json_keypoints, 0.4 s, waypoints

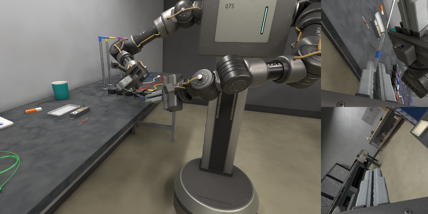R 545 -358 999, 98 18 0, 13 -70 -71, 1. L 458 -300 934, -19 -92 -36, -57 -20 80, 6. Camera 1012 -88 1128, -89 -27 -35, -30 95 2
{"right": {"points": [426.8, -379.3, 999.1, 543.6, -350.7, 1007.0, 546.3, -365.5, 991.9]}, "left": {"points": [480.8, -190.1, 977.3, 451.0, -302.5, 944.9, 466.0, -297.4, 924.0]}}

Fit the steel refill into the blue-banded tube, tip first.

{"right": {"points": [418.9, -375.8, 993.6, 535.6, -347.5, 1001.4, 538.3, -361.8, 987.1]}, "left": {"points": [480.7, -190.1, 977.3, 452.7, -301.9, 942.3, 464.1, -298.0, 926.4]}}
